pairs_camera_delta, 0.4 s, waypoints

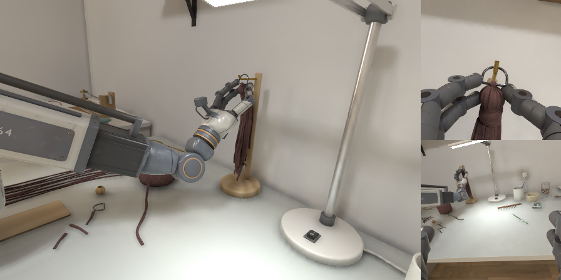R -284 108 -171, 61 -8 79, 75 37 -55, 126, tips 0 -75 146, 12 74 147, -12 74 147. L 80 -131 596, 54 -78 32, 67 17 -73, 20, tips 0 20 145, 12 -18 146, -12 -16 146. Camera 349, 6 -95 -31

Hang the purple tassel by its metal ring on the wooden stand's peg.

R: position x=+0 y=+0 z=+0 | L: position x=+8 y=+1 z=+9 grip=-15 thumb thumb_x=+0 thumb_y=-8 thumb_z=-3 index index_x=+0 index_y=+9 index_z=-3 middle middle_x=+0 middle_y=+7 middle_z=-2
